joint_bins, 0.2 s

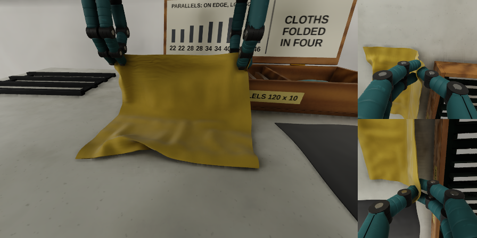R joints 123 48 -95 95 110 -76 69, 484 -58 118, -1 1 -100, 100 0 -1, 0, tips 0 -6 146, 12 5 147, -12 3 148. L joints 129 64 -108 105 -68 71 59, 478 171 120, 0 0 -100, 100 0 0, 0, tips 0 8 146, 12 -3 147, -12 -6 147. Torso joints 442. Base. Head 8 30. Camera 194 13 155, 86 12 -50, 14 -99 0

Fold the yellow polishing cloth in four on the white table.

124 123 128 117 126 128 121 0 128 128 128 128 128 128 128 128 128 123 124 128 120 127 126 124 0 128 128 128 128 128 128 128 128 128 128 128 128 128 128 128
